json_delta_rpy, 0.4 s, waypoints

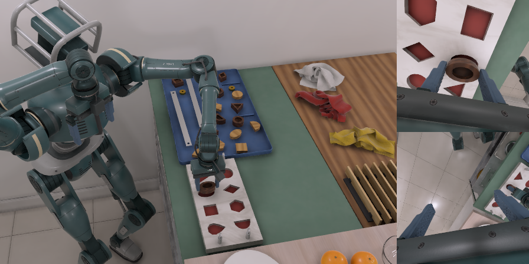R 325 -136 443, 0 0 -100, 0 100 0, 110. L 511 147 69, 0 0 -100, -63 -77 0, 59. Base. Camera 1082 -656 1239, -44 58 -68, 79 61 0

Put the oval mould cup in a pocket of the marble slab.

{"right": {"position": {"x": -0.2, "y": 0.2, "z": -0.1}}, "left": {"position": {"x": -1.6, "y": -1.2, "z": -6.0}, "rotation": {"roll": 0.0, "pitch": 0.0, "yaw": -2.3}, "grip": 0.44}}
